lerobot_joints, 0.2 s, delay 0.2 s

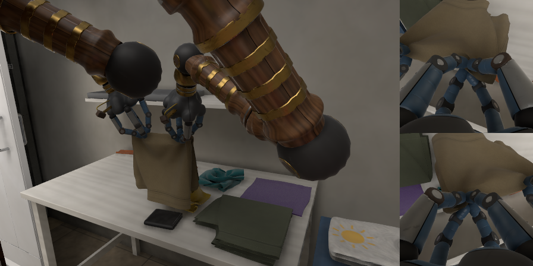R joints 52 40 -92 125 36 -88 17, 584 -13 309, 33 34 -88, 62 62 47, 8, tips 0 -13 177, 9 -1 180, 0 15 178, -10 6 172. L joints -68 62 105 128 -31 -104 -103, 583 146 309, 33 -33 -88, -63 63 -47, 2, tips 0 14 175, 13 5 178, -2 -7 177, -13 -3 174. Torso joints 568. Base. Camera -154 -476 545, 85 45 -25, 46 -89 -3
{"right_j1.pos": 51.5, "right_j2.pos": 39.8, "right_j3.pos": -92.0, "right_j4.pos": 125.2, "right_j5.pos": 36.0, "right_j6.pos": -88.3, "right_j7.pos": 17.0, "right_grip.pos": 4, "right_thumb_x.pos": 0.0, "right_thumb_y.pos": -13.3, "right_thumb_z.pos": 177.1, "right_index_x.pos": 9.4, "right_index_y.pos": -1.5, "right_index_z.pos": 179.6, "right_middle_x.pos": -0.4, "right_middle_y.pos": 14.8, "right_middle_z.pos": 178.0, "right_ring_x.pos": -10.0, "right_ring_y.pos": 6.4, "right_ring_z.pos": 171.6, "left_j1.pos": -68.1, "left_j2.pos": 62.1, "left_j3.pos": 105.3, "left_j4.pos": 128.2, "left_j5.pos": -31.5, "left_j6.pos": -103.6, "left_j7.pos": -102.5, "left_grip.pos": 1, "left_thumb_x.pos": 0.0, "left_thumb_y.pos": 14.5, "left_thumb_z.pos": 175.0, "left_index_x.pos": 12.7, "left_index_y.pos": 4.6, "left_index_z.pos": 177.9, "left_middle_x.pos": -1.6, "left_middle_y.pos": -7.3, "left_middle_z.pos": 177.3, "left_ring_x.pos": -13.4, "left_ring_y.pos": -3.0, "left_ring_z.pos": 173.9, "t1.pos": 568.4, "forward.pos": 0.0, "left.pos": 0.0, "turn_left.pos": 0.0}

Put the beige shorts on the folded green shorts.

{"right_j1.pos": 51.4, "right_j2.pos": 39.9, "right_j3.pos": -91.9, "right_j4.pos": 125.2, "right_j5.pos": 35.9, "right_j6.pos": -88.5, "right_j7.pos": 17.1, "right_grip.pos": 0, "right_thumb_x.pos": 0.0, "right_thumb_y.pos": 14.6, "right_thumb_z.pos": 156.9, "right_index_x.pos": -35.9, "right_index_y.pos": 0.4, "right_index_z.pos": 138.8, "right_middle_x.pos": 0.5, "right_middle_y.pos": -27.3, "right_middle_z.pos": 142.7, "right_ring_x.pos": 19.1, "right_ring_y.pos": 0.3, "right_ring_z.pos": 149.1, "left_j1.pos": -67.8, "left_j2.pos": 62.0, "left_j3.pos": 105.1, "left_j4.pos": 128.2, "left_j5.pos": -31.4, "left_j6.pos": -103.7, "left_j7.pos": -102.7, "left_grip.pos": 0, "left_thumb_x.pos": 0.0, "left_thumb_y.pos": -9.2, "left_thumb_z.pos": 158.1, "left_index_x.pos": -29.8, "left_index_y.pos": -0.3, "left_index_z.pos": 141.8, "left_middle_x.pos": 0.4, "left_middle_y.pos": 33.6, "left_middle_z.pos": 140.7, "left_ring_x.pos": 20.0, "left_ring_y.pos": -0.2, "left_ring_z.pos": 147.4, "t1.pos": 568.4, "forward.pos": 5.7, "left.pos": -63.1, "turn_left.pos": 0.1}
